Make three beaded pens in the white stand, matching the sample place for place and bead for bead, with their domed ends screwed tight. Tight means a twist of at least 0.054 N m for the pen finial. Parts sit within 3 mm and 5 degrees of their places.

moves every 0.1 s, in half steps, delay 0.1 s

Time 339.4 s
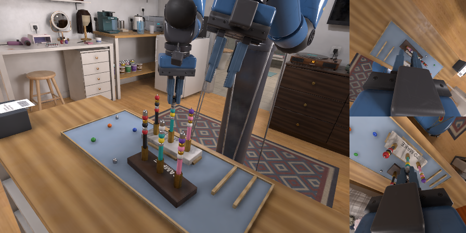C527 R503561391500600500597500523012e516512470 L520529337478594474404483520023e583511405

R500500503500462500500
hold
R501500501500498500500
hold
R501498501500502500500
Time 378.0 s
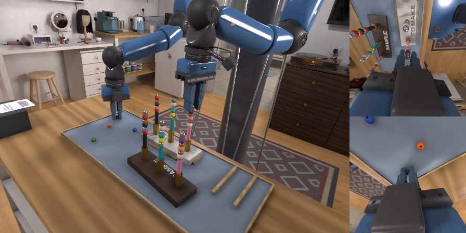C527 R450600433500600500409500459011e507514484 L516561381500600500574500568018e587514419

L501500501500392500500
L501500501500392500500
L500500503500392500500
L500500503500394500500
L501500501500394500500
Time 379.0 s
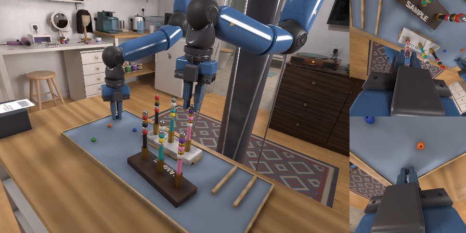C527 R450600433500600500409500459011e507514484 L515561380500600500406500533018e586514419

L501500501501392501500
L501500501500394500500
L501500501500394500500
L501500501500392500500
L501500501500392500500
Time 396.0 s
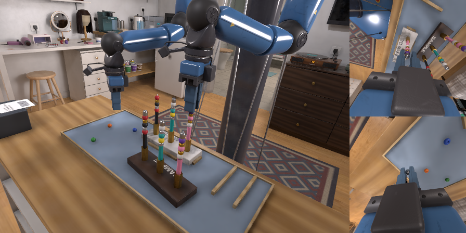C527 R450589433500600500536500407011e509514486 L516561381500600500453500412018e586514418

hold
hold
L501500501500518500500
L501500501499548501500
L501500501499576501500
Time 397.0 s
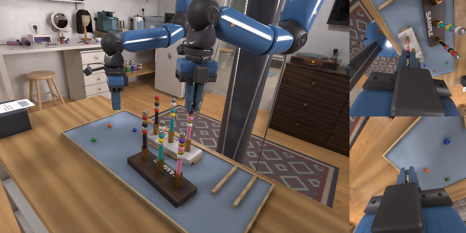C527 R450589433500600500536500407011e509514486 L516561381500600500401500487011e586514418

L501500501499608501500
L501500501499608501500
L501500501499608499500
L501500501499608499500
L501500501500608500500
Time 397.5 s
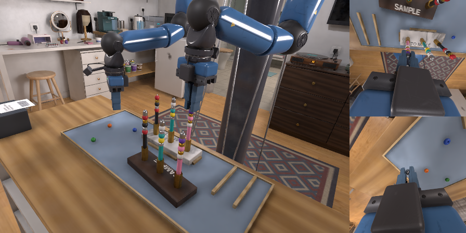C527 R450589433500600500536500407011e509514486 L516561381500600500438500578011e586514419

L501500501500608500500
L501500501500608500500
L501500501500608500500
L501500501500608500500
L501500501500608500500
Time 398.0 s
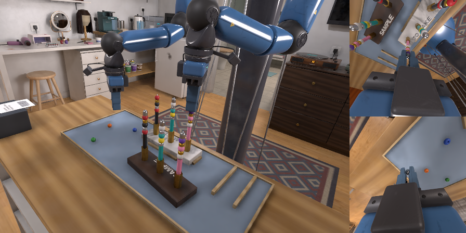C527 R450589433500600500536500407011e509514486 L516561381500600500536500593011e586514418

L501500501499608501500
L501500501499608501500
L501500501500608500500
L501500501500608500500
L501500501500608500500
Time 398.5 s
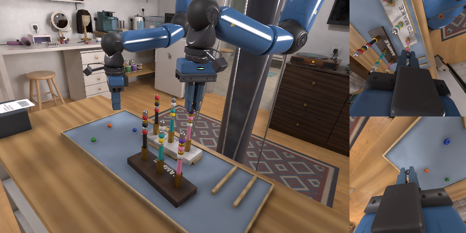C527 R450589433500600500536500407011e509514486 L516561381500600500598500517012e586514419

L501500501500608500500
L501500501500602500500
L501500501499588501500
L501500501499562501500
L501500501500528500500
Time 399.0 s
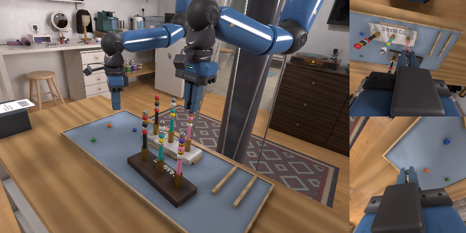C527 R450589433500600500536500407011e509514486 L516561381500600500571500429012e587514419

hold
hold
hold
hold
L501500501500482500500
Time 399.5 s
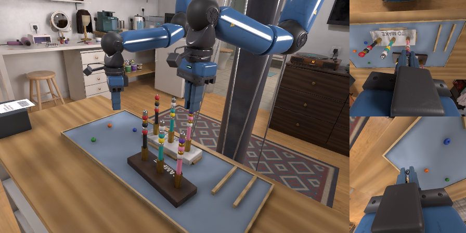C527 R450589433500600500536500407011e509514486 L516561381500600500561500421011e587514419

L501500501500464500500
L501500501500458500500
L501500501500460500500
L501500501500474500500
hold
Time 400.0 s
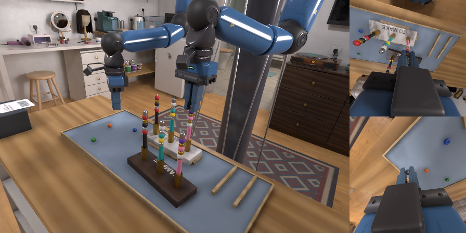C527 R450589433500600500536500407011e509514486 L516561380500600500582500442011e586514418

hold
L501500501500500500508
hold
hold
hold
hold
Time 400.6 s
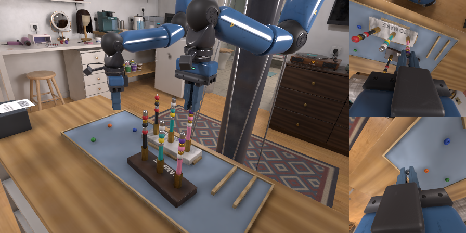C527 R450589433500600500536500407011e509514486 L516561380500600500584500446019e586514418

hold
R503498500 L503498503
R510492496499502501500 L503488503
R520484489500506500500 L501474501
R537470475500510500500 L501456501
R552456461500516500500 L504448501
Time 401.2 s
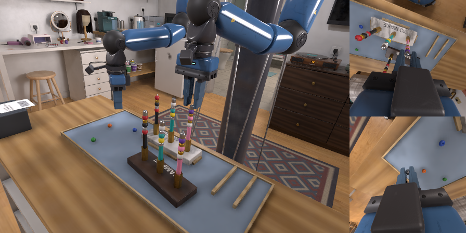C527 R453587431500600500533500406011e510515487 L516557381500600500584500446019e586514418

R562446454500520500500 L516460496
R566442450500520500500 L533480491
R570442449500522500500 L555498483
R572440447499522499500 L571508476500502500540
R570440449499522499500 L573512477500500500540
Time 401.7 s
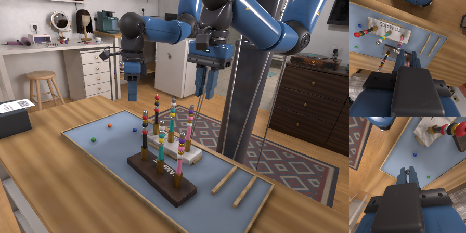C527 R471571417499600500515500401011e514515486 L525551377500600500584500445019e589514419

R569442450500522497500 L563510481500500500540
R563446453500520497500 L543508487499500499540
R556452457500518500500 L526506492499500499540
R543462467500514500500 L511502497500500500540
R530476479499510499500 L503500500500500500535
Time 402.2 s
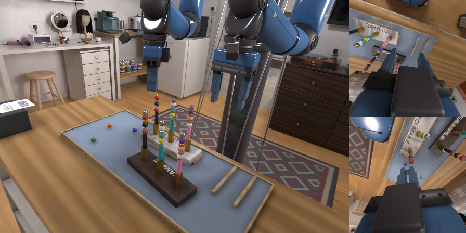C527 R487557404499600500496500400011e514514480 L537553373500600500584500445059e597515422

R517494489499508499500
R507510496501506499500
R503516500
R501514501
hold
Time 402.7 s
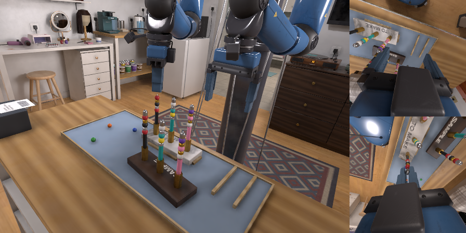C527 R490557402500600500490500400011e515513477 L537553373500600500584500445094e597515423

R500502503
hold
R503500503
hold
R501500501
hold
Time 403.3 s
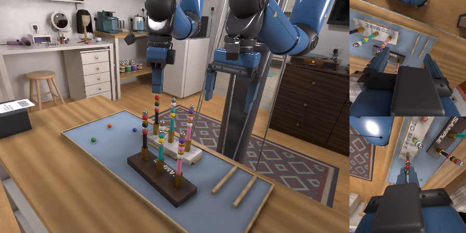C527 R490558402500600500490500400011e515514478 L537553373500600500584500445094e597515423

hold
R501502501
R500506503
R501508501
R501508501
R503506500
R501504501499502501500
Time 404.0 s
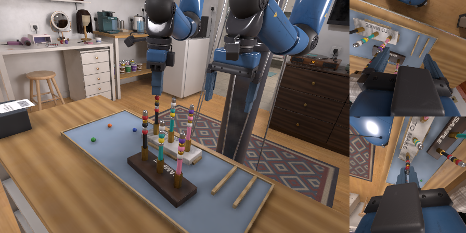C527 R490559402500600500490500400011e515514478 L537553373500600500584500445094e597515423

R501504501
hold
R501502501
hold
R501502501
L501500501
R501502501500504500500
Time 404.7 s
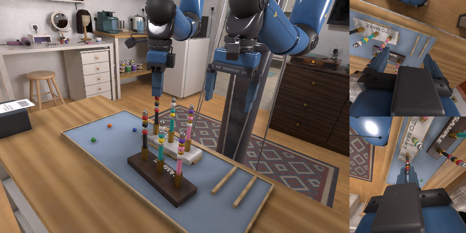C527 R490560401500600500490500401011e515514478 L537553373500600500584500445094e597515423

R501502501500532500500
R501502501500564500500
R501502501500588500500
R501502501499602499500
R503502503499608499500
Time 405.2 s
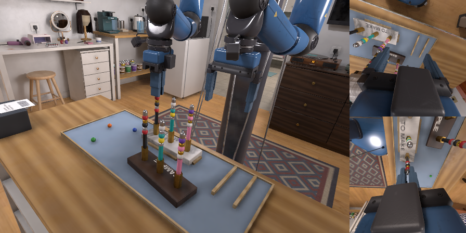C527 R491560401500600500449500414011e515514478 L537553373500600500584500445094e597515423

R503502503500610500500
R501502501500608500500
R501502501500608500500
R501502501500610500500
R501502501500610500500
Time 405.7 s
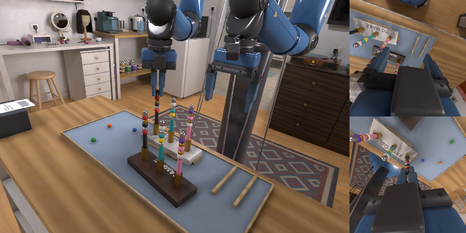C527 R491560401500600500400500499011e515514478 L537553373500600500584500445094e597515423

R501502501499610499500
R501502501499610499500
R500502503500610500500
R501502501500610500500
R503502503500608500500
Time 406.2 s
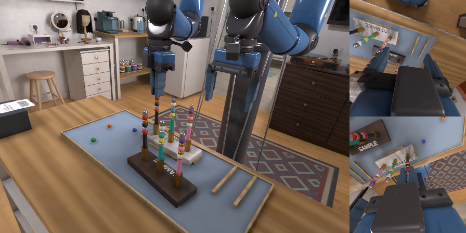C527 R491560401500600500449500586011e515514478 L537553373500600500584500445094e597515423

R503502503500610500500
R501502501500610500500
R501502501499608499500
R501502501499608499500
R501502501500610500500
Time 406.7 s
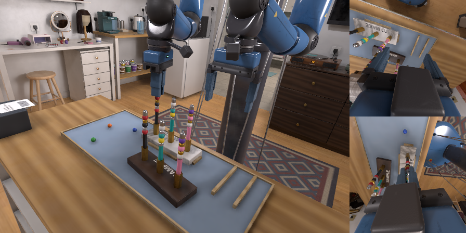C527 R491560401500600500548500588011e515514478 L537553373500600500584500445094e597515423

R501502501500610500500
R503502503500608500500
R501502504500596500500
R500502503500578500500
R501502501500546500500
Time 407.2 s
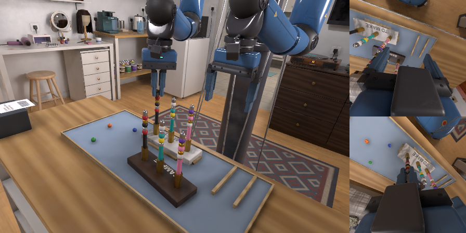C527 R491560401500600500600500508011e515514478 L537553373500600500584500445094e597515423

hold
hold
hold
R501502501500500500507
hold
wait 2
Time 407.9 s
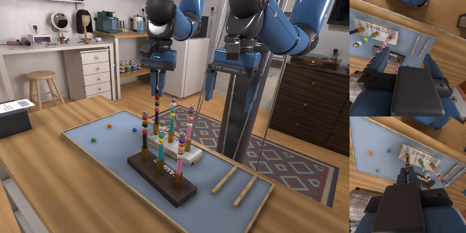C527 R491560401500600500599500488011e515514478 L537553373500600500584500445094e597515423

hold
hold
R501500501500482500500
R501500501500452500500
R501498501500426500500
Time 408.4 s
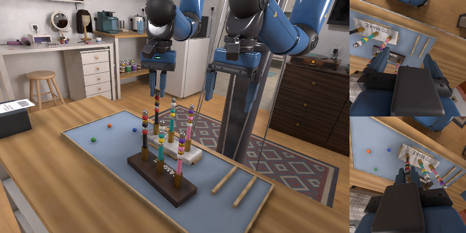C527 R491561401500600500600500498018e515514478 L537553373500600500584500445094e597515423

R501498501500406500500
R501500501500396500500
R501500501500392500500
R500500503500392500500
R501500504500394500500
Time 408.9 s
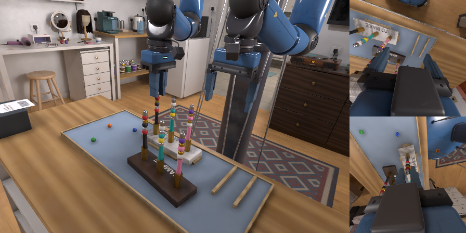C527 R491561401500600500561500580018e515514478 L537553373500600500584500445094e597515423

R503500503500394500500
R501498501500392500500
R501498501500392500500
R501500501500394500500
R501500501500394500500
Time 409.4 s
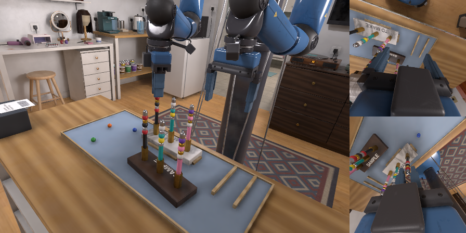C527 R491561402500600500463500593018e515514478 L537553373500600500584500445094e597515423

R501500501500392500500
R501500501500392500500
R501500501500392500500
R501498501500394500500
R501498501500394500500
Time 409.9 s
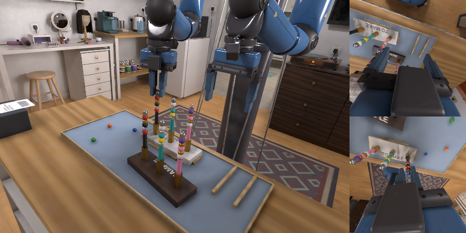C527 R491561401500600500401500516018e515514478 L537553373500600500584500445094e597515423

R501500501500392500500
R501500501500392500500
R501500501499392501500
R500500503499394501500
R501500504500394500500
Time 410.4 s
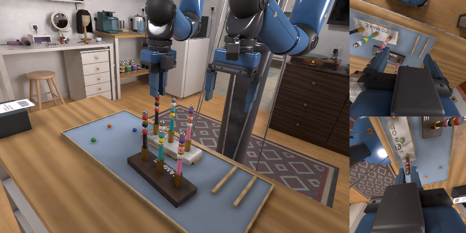C527 R491561401500600500435500424018e515514478 L537553373500600500584500445094e597515423

R501498501500394500500
R501500501500392500500
R501500501501392501500
R501500501499392501500
R501498501500392500500
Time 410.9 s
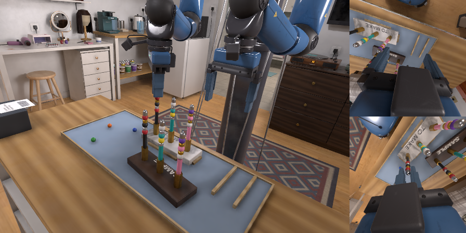C527 R491561401500600500532500405018e515514478 L537553373500600500584500445094e597515423

R501498501500400500500
R501500501500414500500
R503500503500440500500
R501500501500472500500
R501500501
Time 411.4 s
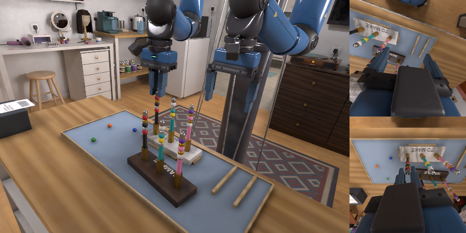C527 R491560401500600500588500453018e515514478 L537553373500600500584500445094e597515423

hold
R501500501499502501490
hold
R501500501500500500500
hold
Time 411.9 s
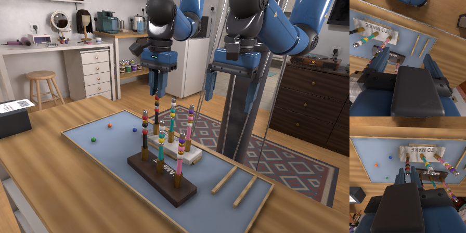C527 R491561401500600500589500454018e515514478 L537553373500600500584500445094e597515423

hold
hold
hold
hold
R503498503500518500500
R503498503500548500500
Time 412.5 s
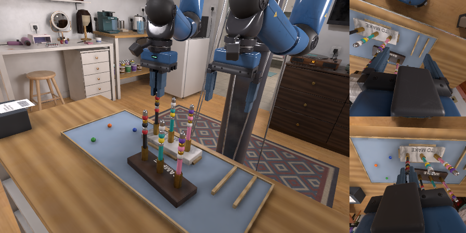C527 R491561401500600500588500452011e515514478 L537553373500600500584500445094e597515423

R501500501500576500500
R501500501500594500500
R501500501500604500500
R501500501500606500500
R501500501500606500500
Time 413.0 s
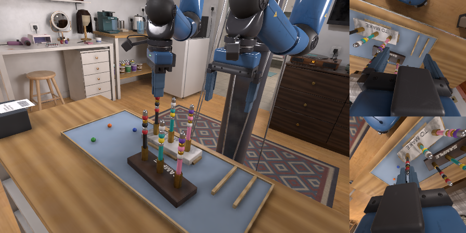C527 R491561401500600500525500403011e515514478 L537553373500600500584500445094e597515423

R501500501500608500500
R501500501500608500500
R501500501500606500500
R503500503500608500500
R503500503500608500500
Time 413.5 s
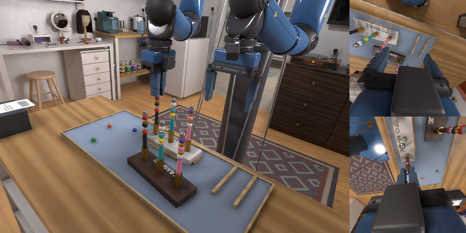C527 R491561401500600500430500429011e515514478 L537553373500600500584500445094e597515423

R501500501500606500500
R501500501500608500500
R501500501500608500500
R501500501499606501500
R501500501499606501500
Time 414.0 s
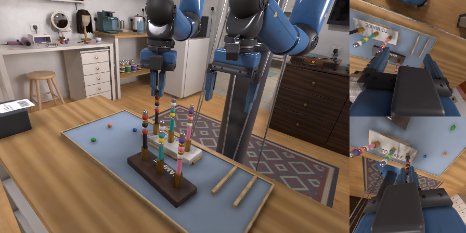C527 R491561401500600500403500523011e515514478 L537553373500600500584500445094e597515423

R501500501499608499500
R501500501499608499500
R501500501500608500500
R501498501500608500500
R501498501500606500500
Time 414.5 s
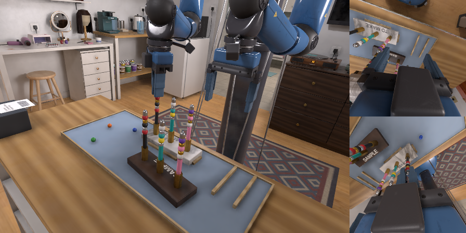C527 R491561401500600500470500595011e515514478 L537553373500600500584500445094e597515423

R501500501500606500500
R501500501499608501500
R503500503499608501500
R503500503500606500500
R501500501500606500500
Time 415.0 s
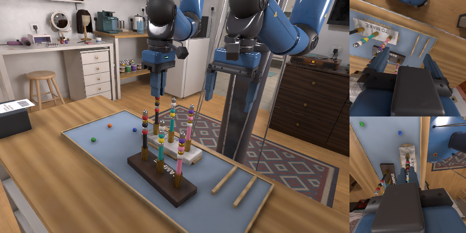C527 R491561401500600500566500575011e515514478 L537553373500600500584500445094e597515423

R500500503500608500500
R500500503500600500500
R501498501500586500500
R501498501500562500500
R501500501499528501500
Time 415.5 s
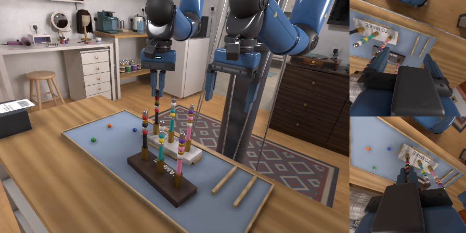C527 R491561401500600500600500494011e515514478 L537553373500600500584500445094e597515423

hold
R503500503500500500500
hold
R501498501500500500510
R501498501500500500507
hold
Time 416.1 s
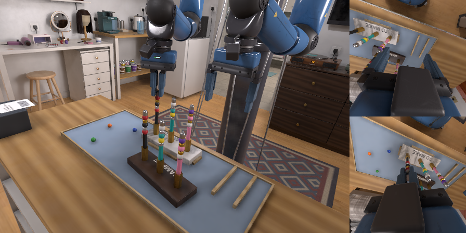C527 R491561401500600500599500487011e515514478 L537553373500600500584500445094e597515423

hold
hold
hold
R501500501500482500500
R501500501500452500500
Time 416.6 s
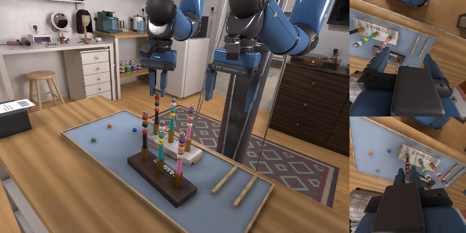C527 R491560401500600500599500487021e515514478 L537553373500600500584500445094e597515423

R501500501500424500500
R501500501500404500500
R500500503500396500500
R500500503500394500500
R501500501500394500500
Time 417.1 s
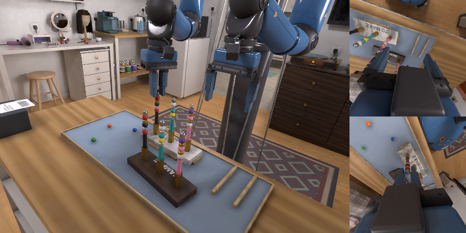C527 R491561401500600500582500557018e515514478 L537553373500600500584500445094e597515423

R501500501500392500500
R501500501500392500500
R501500501500392500500
R501500501500392500500
R501498501500394500500
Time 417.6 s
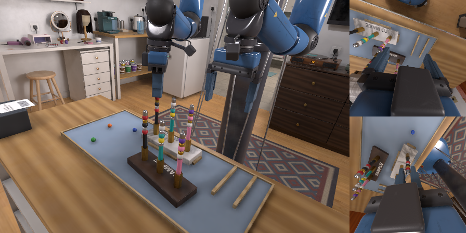C527 R491561401500600500493500600018e515514478 L537553373500600500584500445094e597515423

R501498501500394500500
R501500501500392500500
R501500501500392500500
R503500503500392500500
R503500503500394500500
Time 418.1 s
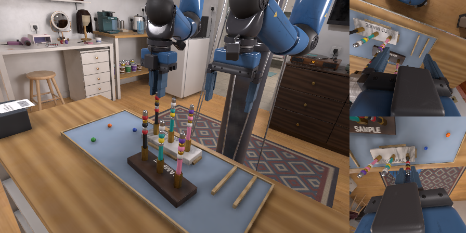C527 R491561401500600500411500545018e515514478 L537553373500600500584500445094e597515423

R501500501500394500500
R501500501500392500500
R500500503499392501500
R500500503499392501500
R501498501500394500500
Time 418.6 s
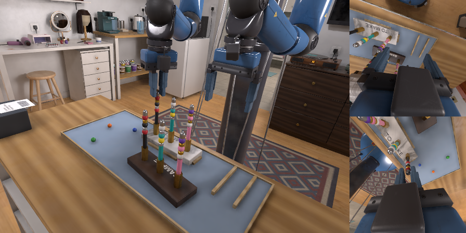C527 R491561401500600500415500447018e515514478 L537553373500600500584500445094e597515423

R501498501500394500500
R501500501500392500500
R501500501500392500500
R501500501499392501500
R501500501499394501500
